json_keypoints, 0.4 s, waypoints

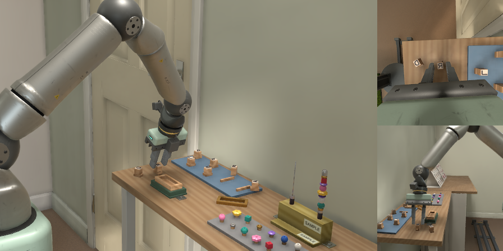R 568 212 36, -2 39 -92, 100 5 0, 30. Camera -218 -1070 622, 54 78 -30, 83 -56 3
{"arm": {"points": [570.3, 165.3, 146.9, 543.0, 210.5, 36.3, 592.6, 213.1, 36.3]}}

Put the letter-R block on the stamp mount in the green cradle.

{"arm": {"points": [570.2, 165.2, 136.5, 547.3, 210.6, 25.8, 588.9, 212.7, 25.9]}}
